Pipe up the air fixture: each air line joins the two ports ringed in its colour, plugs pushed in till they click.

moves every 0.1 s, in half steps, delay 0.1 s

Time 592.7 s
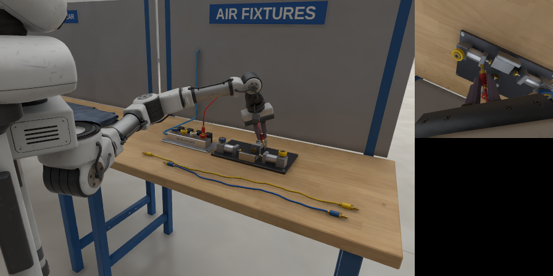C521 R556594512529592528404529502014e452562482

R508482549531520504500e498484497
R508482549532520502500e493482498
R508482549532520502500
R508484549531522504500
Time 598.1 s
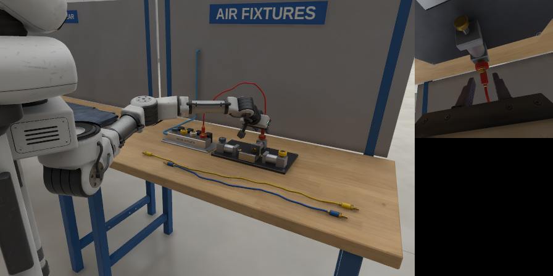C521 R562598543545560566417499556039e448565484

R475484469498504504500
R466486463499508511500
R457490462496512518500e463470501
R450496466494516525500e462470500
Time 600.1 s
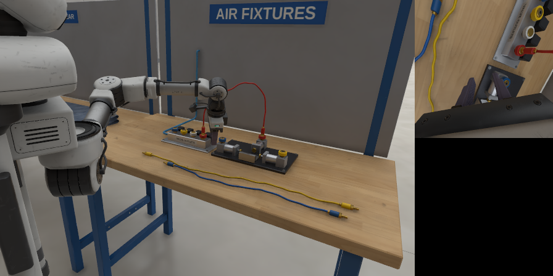C521 R504601513492594534495466594039e419549482

R443506479493522533500e491478492
R440504479493520533500e489482493
R440504479493520533500e489486493
R440504479492520532500e488484491
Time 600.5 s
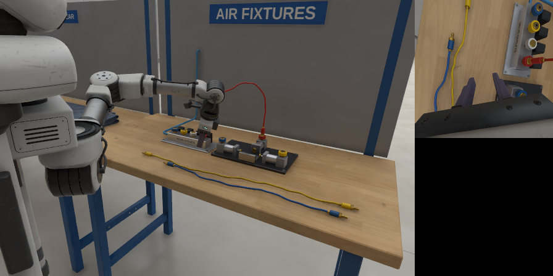C521 R492602509474591532517472594039e417545481

R441504480492520532500
R441504480495520532500
R441504480495520532500
R441502480493520533500
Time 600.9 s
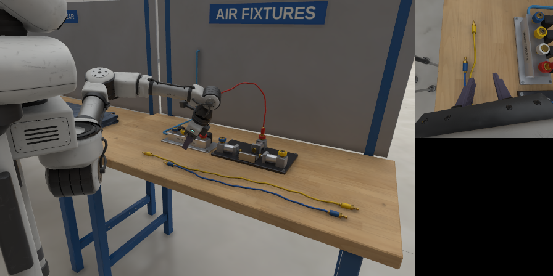C521 R480603505460586533535481592039e415543479

R444502481493520533500e491484492
R451508483494518528500e494486492
R460516488496514524500
R474522493496510518500
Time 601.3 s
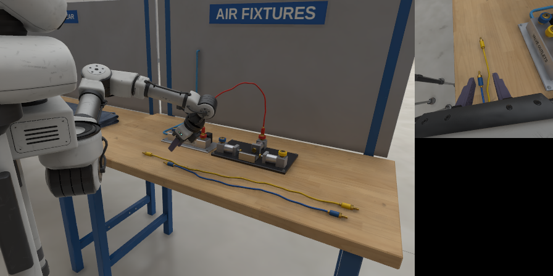C521 R469604501447577536550495586039e412540478

R485524494497508512500
R495520497
R499514498
R500508500
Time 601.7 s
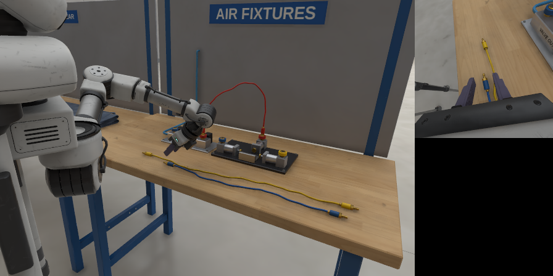C521 R466609500443573537554500584039e413542479

hold
hold
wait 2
R500510500500498500481
R499520498500496500500
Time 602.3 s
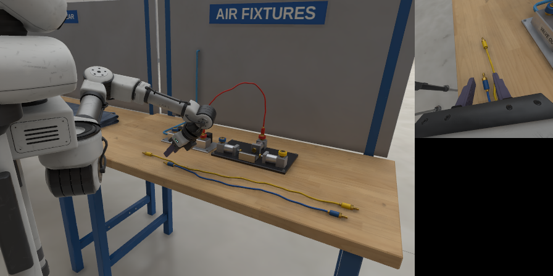C521 R466610500443573537554500584039e413542479

R497532500500494500500
R496538498500494500500
R499538498e506516508
R499534498500498500500e505514506
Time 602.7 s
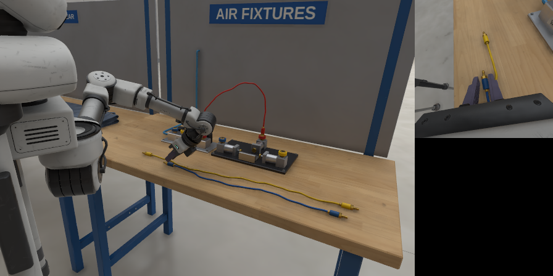C521 R466617500441573535551500586020e414546480

R499524498e504510505
R500514500
R500506500
hold
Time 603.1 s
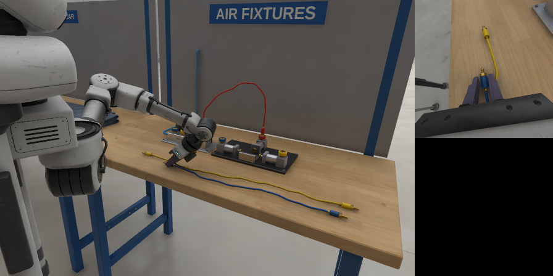C521 R465621500441573534550500587020e415548482

hold
R500500500500500500480
hold
hold
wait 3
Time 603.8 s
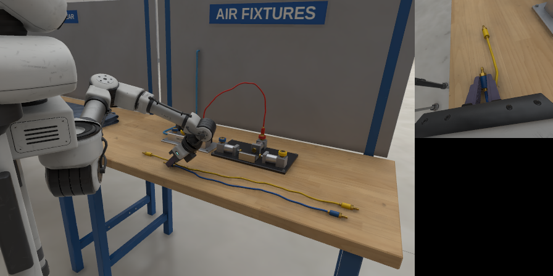C521 R465621500441573534550500587014e415548482

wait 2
R500494500
R500484500499498498500
R500472503501496494500
R501466507503494490500
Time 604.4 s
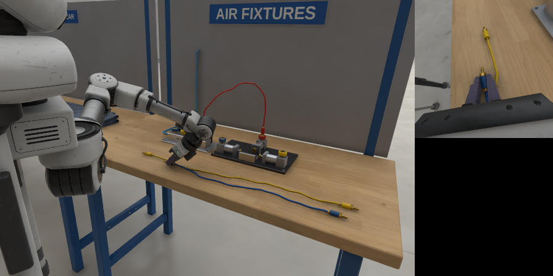C521 R465618500442574534549499587014e414547481

R501464514506488485500
R500464520507484479500
R500466526509480475500
R499468528509478473500e463488486
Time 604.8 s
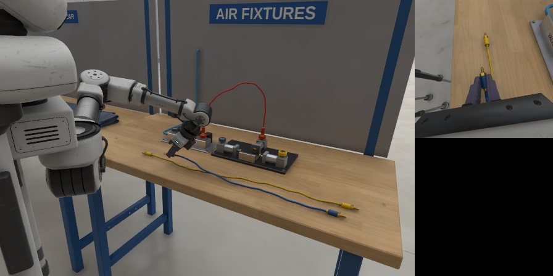C521 R466611503448579532540490591014e409544479

R499472531511478471500
R500472533511478471500
R502474534508476471500
R502478534508478471500
